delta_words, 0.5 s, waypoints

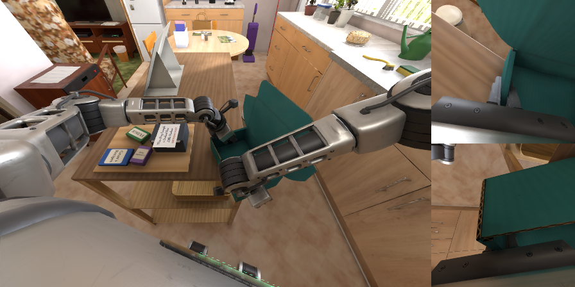R 144 446 181, 50 84 20, -37 1 93, 9. L 70 435 388, 51 83 21, 38 0 -93, 10. Base. Head 19 50. Camera 1307, 0 77 64, 100 0 0

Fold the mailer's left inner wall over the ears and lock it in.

R right 1 down 3 away 1 tipright 1 close 5 L right 2 up 48 tipright 1 open 39 B500500500 E500500
